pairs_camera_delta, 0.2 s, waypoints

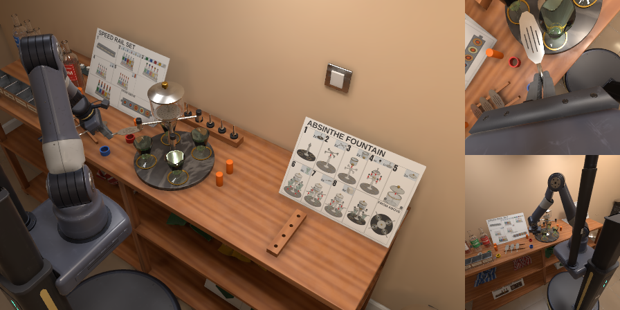R -458 -76 1694, 40 54 74, 33 67 -67, 7. Base. Camera 1290, 0 -71 -71

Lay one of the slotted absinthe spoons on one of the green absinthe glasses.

position x=+33 y=+16 z=-22 rotation rx=+0.1 ry=+3.5 rz=+3.2 grip=-7 | base forward=+0 left=+0 turn_left=+0.0
